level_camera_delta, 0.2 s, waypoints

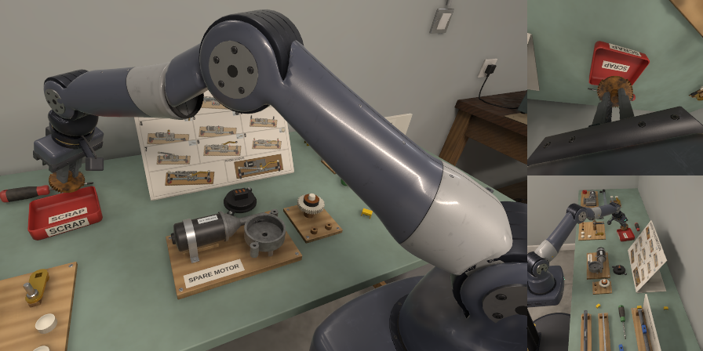R -406 367 522, -46 86 21, -41 0 -91, 15. Base. Camera 1359, 2 56 83, 100 -4 0

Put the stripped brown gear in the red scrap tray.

R488517505506499513485
